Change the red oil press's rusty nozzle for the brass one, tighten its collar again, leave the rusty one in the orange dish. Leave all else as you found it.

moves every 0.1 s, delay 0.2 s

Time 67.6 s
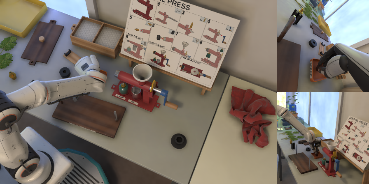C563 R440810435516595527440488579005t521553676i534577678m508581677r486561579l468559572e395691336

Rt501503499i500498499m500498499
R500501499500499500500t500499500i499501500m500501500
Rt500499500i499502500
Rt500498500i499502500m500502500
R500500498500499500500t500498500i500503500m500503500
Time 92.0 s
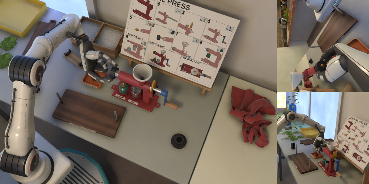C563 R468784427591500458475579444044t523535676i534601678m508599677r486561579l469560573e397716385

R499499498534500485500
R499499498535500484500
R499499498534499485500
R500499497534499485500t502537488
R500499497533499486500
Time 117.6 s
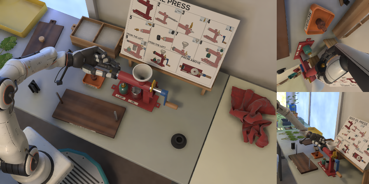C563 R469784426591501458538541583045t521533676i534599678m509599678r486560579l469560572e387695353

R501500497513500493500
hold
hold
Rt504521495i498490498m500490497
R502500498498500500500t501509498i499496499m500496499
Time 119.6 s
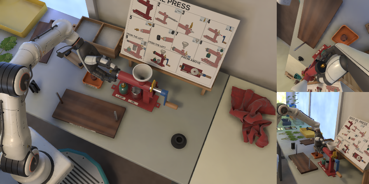C563 R470785426591501459490597480061t521525676i534607678m509608678r486557591l469556584e395706374

R500499498471501512500t500506500i499495500m500493500
R500500499479501508500t500510500m500490500
R501500498488501504500t500504500i500495500m500495500
R501499498t500498500i500495500m500496500
R501499498504501496500i500495500
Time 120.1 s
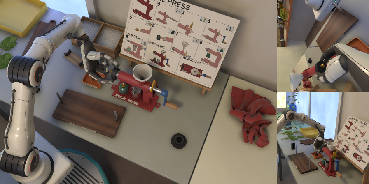C563 R470785426591502458471575440049t522530677i533602678m509599678r486557594l470555585e399718386

R501499498511500493500t500511498i500497499m500495498r500500499l500501499
R501498498520500489500t502526494i499490497m500489496r500500496l500501497
R500498498528500486500t503539489i498483495m499483493l501500496
R500498498533500485500t504538489m499482494r500500496l501501496
R500499498535500484500t504538489i498482496m499481494r500500496l501501496
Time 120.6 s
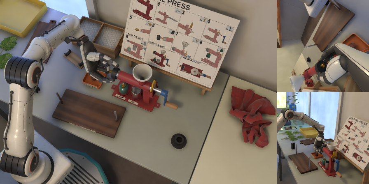C563 R470785426591499458483591463045t521532676i534599677m509598677r486557591l470556582e397711380

R499499498535500484500r500500496
R500499497534499485500m500482494r499501496l500501497
R500499497534499485500t504534491i498485496m500484495r499501496l500501497
R500499497533499485500t504530492i498487496m500486495r500501496l500501497
R500499497532499485500t503526494i499489497m500488496r500501496l500501497
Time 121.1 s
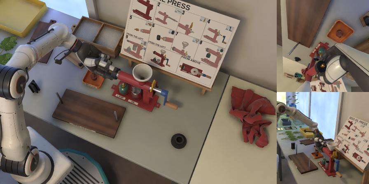C563 R470784426590500457513596526044t521532676i534598678m508597677r486558585l470558576e391699363

R500499497531500485500t503524495i499490498m500489497r500501497l500501497
R501500497531500485500t503523495r499502498
R501500496531499485500r499502498l500501499
R501500496532499484500
R501500497530500485500
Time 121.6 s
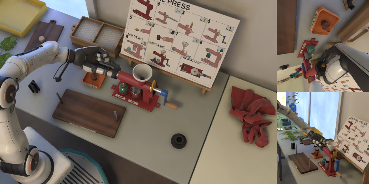C563 R470784426591501458534558574045t521532676i534598678m509598678r486560580l469559573e388695353

R501500497525500487500
R501500497517500491500t502513498i499494499m500493498
R502500497508500495500t500501500i500499500m500499500
R502501497497500500500t500499500i500501500m500501500
R501500497488501505500t500499500i500502500m500502500
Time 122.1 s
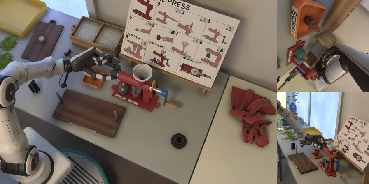C563 R470784426591501459541517590046t521531676i534599678m509598678r485560580l469560572e388696356

R501500497480501509500t500499500i500502500m500502500
R501500498473500513500t500498500i500502500m500502500
R500499499470499516500t500495500i500506500m500508500r500498503l500499502
R500498499469499516500m500508500r500497509l501497507
R500498500469500516500m500505500r500498508l501498505
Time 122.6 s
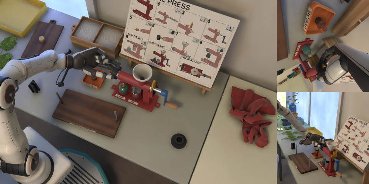C563 R470785426591500458535558574054t521528676i534604678m509603678r485560580l469559573e388695354

R500499500470500516500t501499500i500501500l501498507
R500499499470500516500t501500500m500499500r500500503l500500504
R500499499469500515500r500499504l500500502
R500500499468500516500r500500503l501500502
R500500499467501516500r500500503
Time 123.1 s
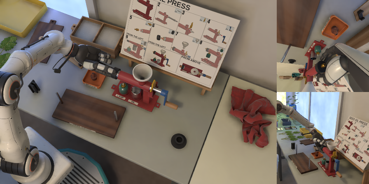C563 R470784426591500459512596526061t521525676i534608678m509608678r486557590l469557582e391698362

R501499498466501516500r500500502l501500502
R501499499466501515500r500500502l500499502
R500499499466501515500
R500500498468501514500t500503500i500496500m500496500
R500500498474501511500t500509500i500494500m500491500l501500500
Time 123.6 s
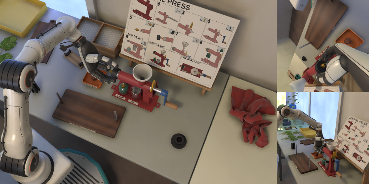C563 R470785426591502459481591463061t521525676i534608678m509608678r486557594l469556584e396710379

R500499498482501506500t500512500i500492500m500488500l501500500
R500499498491501502500t500505501m500494500
R501499498498501498500t499497500i500494500m500499500
R501499498506501495500t500509498i499496499m500495498r500500499
R501499498514500492500t502525494i499490498m500488496r500500496l500500497
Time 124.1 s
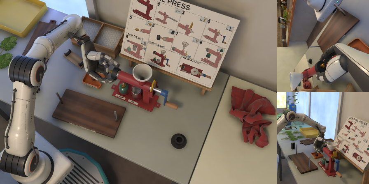C563 R470785426591501458471575440048t522530677i534600678m508599679r486557594l470556585e399718387

R501498498524500488500t503539488i498484495m500481493l501500496
R500499498531500485500t504541488i498482495m500480493r500500496l501501496
R500499498534500484500t504541488i497481495m499479493r500500496l501501496
R500499497535499484500t504541487r500500496
R500499497535499485500m499480493r500501496l501501497
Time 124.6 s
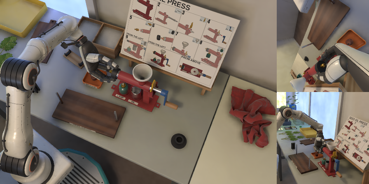C563 R470785426590499457492598480045t521532677i534598678m509598678r486557589l470556580e395707375

R500499497534499485500t504540488i498482495r500501496l500501497
R501499497533500485500
R501499497532500485500t504539488i498483495m500481493r500501496l500501497
R501499497532499485500t504537489i498484496m500482494l500501497
R501499497531499485500t504536490r500501497
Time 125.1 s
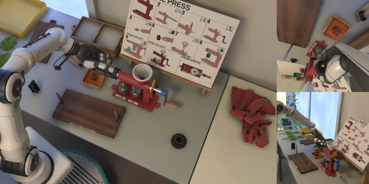C563 R470784426590500457520588542044t521532677i534598678m509598678r486558583l469558575e390697359

R501500497531499485500r499502498l500501498
R501500497532500485500t504535490m499482494
R501500497532500484500
R502500497527500486500t505534490i498485496m499483494r500502499
R502500497522500489500
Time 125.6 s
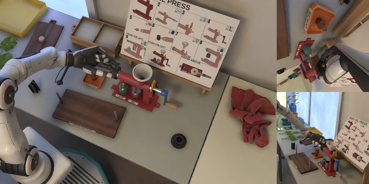C563 R470784426590501457539540583045t521532677i534598678m508598678r486560580l469559572e388695354

R502500497513500493500
R502500497505500496500t504537489i498483495m500482493
hold
hold
R502500497499500500500t503523495i498489498m500489497
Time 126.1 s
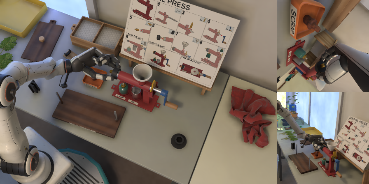C563 R470784426591501458541517590044t522532677i534598678m508598678r486561579l469559572e388696356

R502500497498500501500t500504500i500498500m500498500
R502500497491500504500t500499500i500501500m500501500
R502500497484500508500t500499500i500501500m500501500
R502500497476500512500t500499500i500502500m500502500
R501499498470500515500t500498500i500502500m500502500
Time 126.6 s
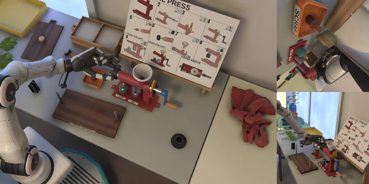C563 R470784426591500458540531586049t522530677i534600678m508600678r486561579l469559572e388695355

R500499499469500516500t500494500i500507500m500508500r500498503l501498503
R499499500470500516500t500495500m500509500r500498505l500498505
R500499500470500516500t500497500m501506500r500495507l501497508
R500499499470500516500m501501500r500498508l501498507
R500499499469500516500t500501500r500500506l501500504
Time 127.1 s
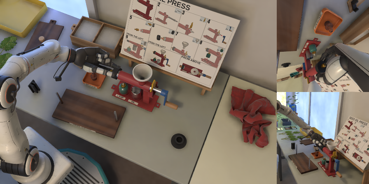C563 R470784426591499458525582552062t521525677i534607678m508609678r486558584l469557577e389696356

R500499499469500516500r500501505l501500502
R500499499468500516500r500500503l500500503
R501499499467501516500m500499500r500500503
R501499498465501516500l500500502
R500500498466501515500
